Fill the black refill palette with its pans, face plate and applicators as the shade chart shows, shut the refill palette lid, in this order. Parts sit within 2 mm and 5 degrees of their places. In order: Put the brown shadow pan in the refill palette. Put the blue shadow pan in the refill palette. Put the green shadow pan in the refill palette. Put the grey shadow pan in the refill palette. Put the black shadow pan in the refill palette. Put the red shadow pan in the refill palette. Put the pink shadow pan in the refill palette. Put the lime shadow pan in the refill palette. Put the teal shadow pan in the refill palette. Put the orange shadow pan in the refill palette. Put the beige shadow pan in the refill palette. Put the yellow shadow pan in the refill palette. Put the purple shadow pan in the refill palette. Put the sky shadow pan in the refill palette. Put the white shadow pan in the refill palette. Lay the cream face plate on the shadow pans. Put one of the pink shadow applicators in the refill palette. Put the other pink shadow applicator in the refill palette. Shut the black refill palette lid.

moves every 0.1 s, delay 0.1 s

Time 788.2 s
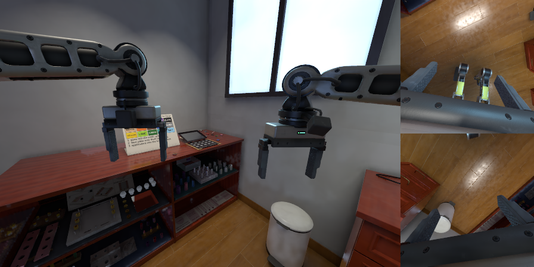C514 R551546326500600500400500499110e600503274 L461536329500600500600500501110e412493277 E499514

hold
B501500500
B505500499
B511500497
B517500495
B523500494
B528500492
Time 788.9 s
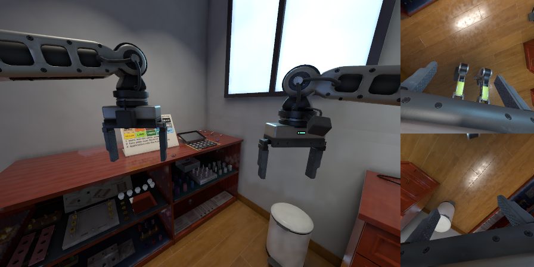C514 R551546326500600500400500499110e600503274 L461536329500600500600500501110e412493277 E499514

B532500491
B537499490
B542499489
B546500487
B550500486
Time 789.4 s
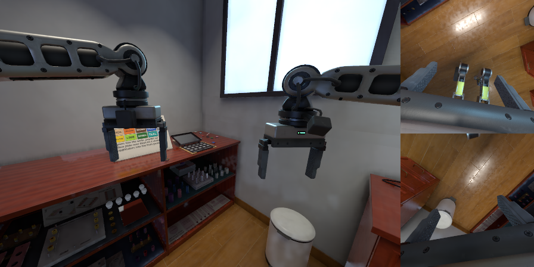C514 R551546326500600500400500499110e600503274 L461535329500600500600500501110e412493277 E499514

B554499485
B558499485
B562499484
B564499483
B566499481
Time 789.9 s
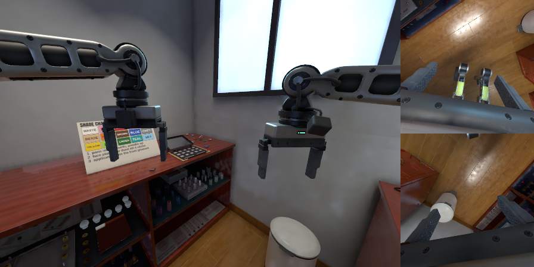C514 R551546326500600500400500499110e600503274 L461535329500600500600500501110e412493277 E499514

B568499481
B570499481
B572498481
B573498480
B573499480
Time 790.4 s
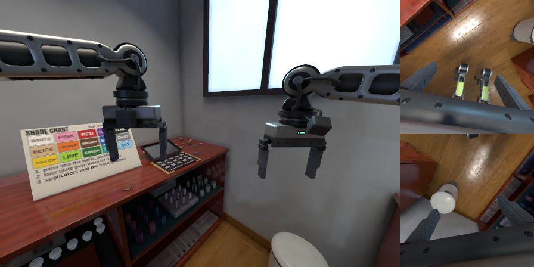C514 R551546326500600500400500499110e600503274 L461536329500600500600500501110e412493277 E499514

B573499480
L500500500 B573499480
B572499480
B571499481
B569498481
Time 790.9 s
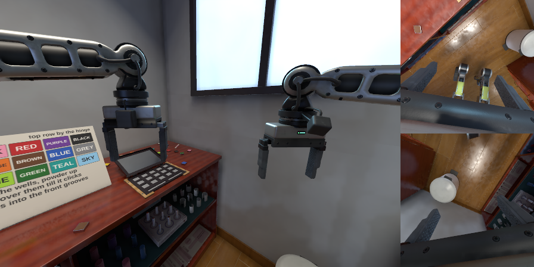C514 R551546326500600500400500499110e600503274 L461536329500600500600500501110e412493276 E499514

B567498482
B565499482
B562500483
B559499484
B555499485
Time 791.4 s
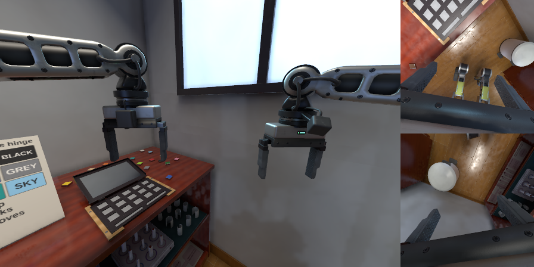C514 R551546326500600500400500499110e600503274 L461536329500600500600500501110e412493276 E499514

B552499486
B548500487
B544500488
B539500489
B534499491
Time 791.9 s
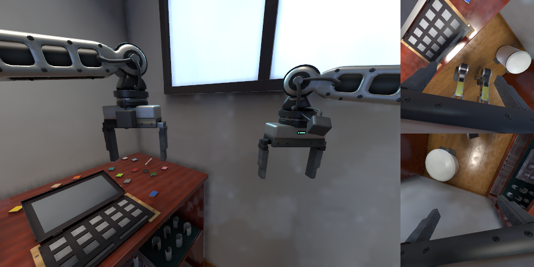C514 R551546326500600500400500499110e600503274 L461536329500600500600500501110e412493276 E499514

B529499492
B524500493
B518500495
B513500497
B507500498
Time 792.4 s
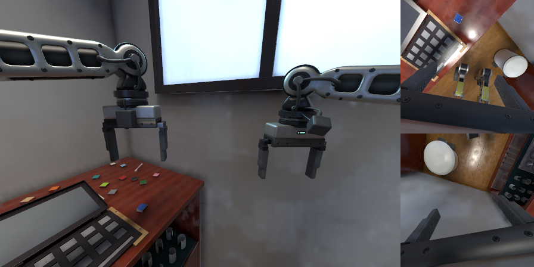C514 R551546326500600500400500499110e600503274 L461536329500600500600500501110e412493276 E499514

hold
hold
hold
hold
hold
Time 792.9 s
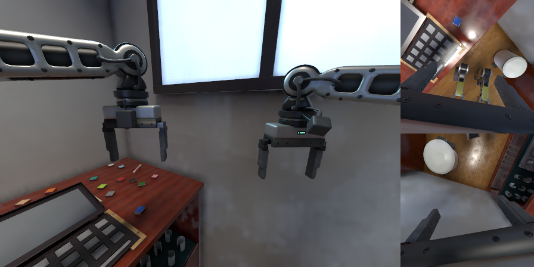C514 R551546326500600500400500499110e600503274 L461536329500600500600500501110e412493277 E499514

B500500507
B500500523
R499500500 L499500500 B500500540
B500500551
R499500500 B500500551
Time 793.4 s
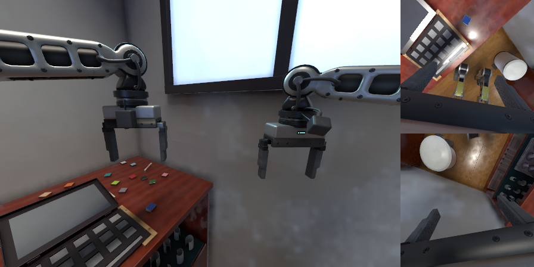C514 R551546326500600500400500499110e601503272 L461536329500600500600500501110e413493278 E499514

B500500540
B500500522
R501500500 B505500506
L501500500 B519500499
R501501501 B534500498
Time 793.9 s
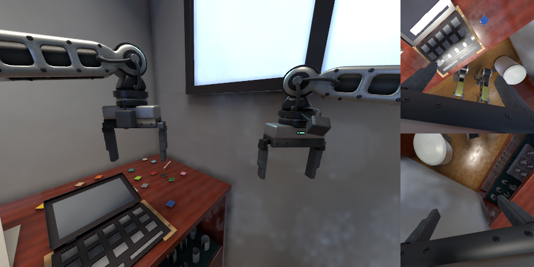C514 R551545326500600500400500499110e600503274 L461535329500600501600500501110e412493276 E499514

B544500499
B544500500
B535500500
B519500500
B505500502
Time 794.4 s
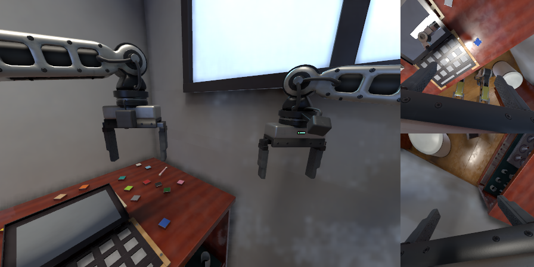C514 R551546326500600500400500499110e600503272 L461536329500600500600500501110e412493275 E499514

B498500507
B498500513
B499500519
B500500525
B501500531
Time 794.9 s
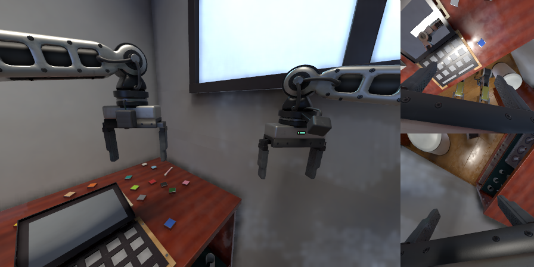C514 R551546326500600500400500499110e601503273 L461536329500600500600500501110e412493277 E499514

R499500501 B501500536
R499500501 L499500500 B500500542
B500500548
B500500553
B500500557
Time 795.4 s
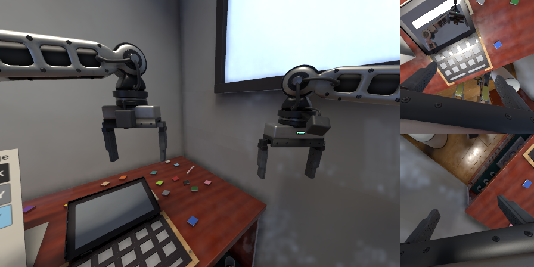C514 R551546326500600500400500499110e601503272 L460535328500600500600500501110e413493278 E499514

B500500562
B500500566
B500500570
R499500500 B500500573
B500500576
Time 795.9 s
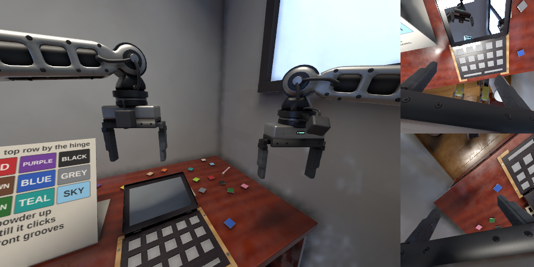C514 R551546326500600500400500499110e601503271 L460536328500600500600500501110e413493279 E499514

L499500500 B500500578
B500500581
B500500582
B500500583
B500500584
